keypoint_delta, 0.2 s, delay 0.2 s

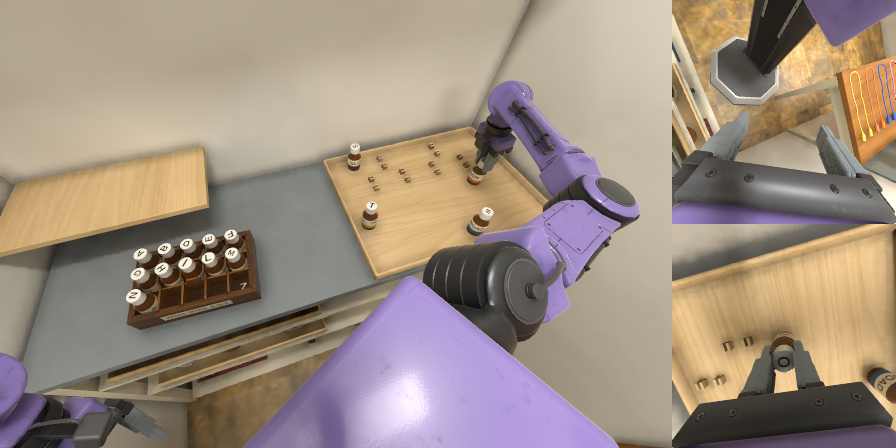R 445 558 609, 16 99 4, 27 0 -96, 28. L -275 475 -75, 35 86 -37, -18 -32 -93, 94. Base. Head -44 55. Camera 640, 0 82 57, 100 0 0

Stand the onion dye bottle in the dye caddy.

R474428488507501472492501526 L500500500 B500500500
